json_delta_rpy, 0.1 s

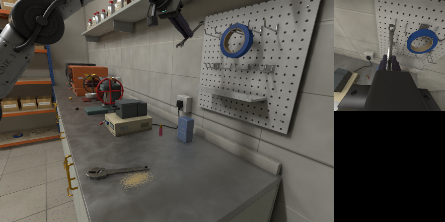R 633 118 475, 84 16 -51, 18 -98 0, 13. Camera 198 -399 374, 55 79 -27, 83 -56 4

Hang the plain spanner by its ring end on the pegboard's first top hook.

{"arm": {"grip": 0.00}}
